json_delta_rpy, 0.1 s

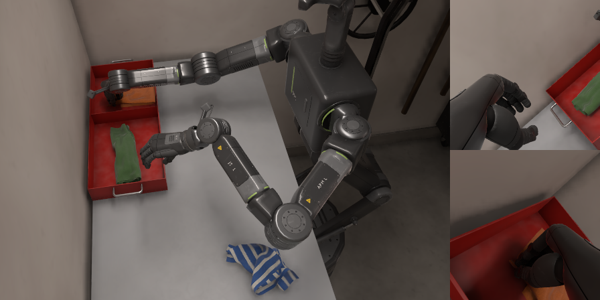R 680 -381 20, 2 -5 -100, 34 -94 5, 0, tips 15 37 126, 22 50 126, 2 51 126, -13 47 122, -28 49 109. L 546 109 242, 33 -9 -94, -90 26 -34, 30, tips 15 -24 124, 21 -69 125, 4 -69 125, -12 -70 122, -27 -72 109. Base. Camera 538 880 1234, -15 -60 -79, -97 24 0

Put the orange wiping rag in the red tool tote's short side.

{"right": {"position": {"x": -0.5, "y": -0.2, "z": 5.5}, "rotation": {"roll": 0.0, "pitch": -0.2, "yaw": 0.5}}, "left": {"position": {"x": 0.5, "y": -0.5, "z": -0.2}, "grip": 0.32}}
